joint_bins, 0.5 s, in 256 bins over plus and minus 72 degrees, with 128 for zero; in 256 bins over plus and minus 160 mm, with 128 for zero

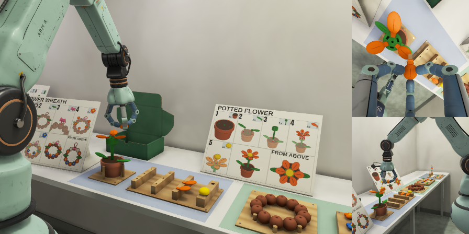R joints -12 21 102 -8 44 95, 491 88 203, 11 -5 -99, 21 -98 7, 27, tips 0 -21 132, 17 10 133, -21 12 133. Torso joints 281. Base. Camera -310 -501 457, 88 42 -21, 44 -90 3

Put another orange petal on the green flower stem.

118 148 101 129 167 157 22 128 128 128 128 128 128 128 128 128 128 128 128 128
